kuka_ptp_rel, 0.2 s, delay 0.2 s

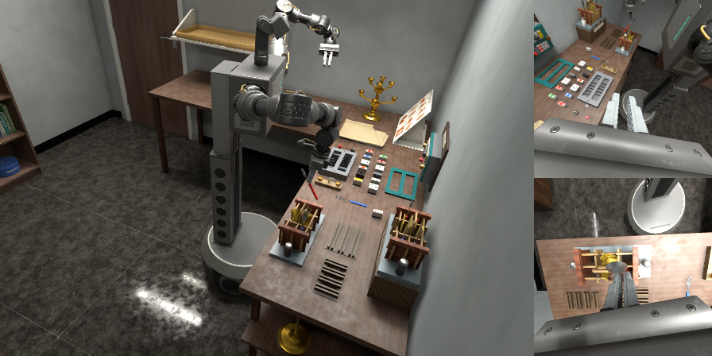R joints 125 49 -130 131 -71 19 -17, 366 -351 265, -19 -2 -98, -2 100 -2, 5. L joints 21 128 -34 109 -22 79 52, 312 464 487, 5 -79 -60, -100 -5 -2, 15. Torso joints 793. Base. Camera 430 -1484 1063, -17 79 -58, 97 25 6

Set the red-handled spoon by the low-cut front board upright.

R: PTP_REL {A1 -2.38, A2 -3.78, A3 -0.29, A4 1.16, A5 -1.83, A6 -1.85, A7 -10.73}
R: GRIP(0.0)
L: PTP_REL {A1 -0.09, A2 -0.01, A3 0.00, A4 -0.12, A5 0.01, A6 0.08, A7 -0.06}
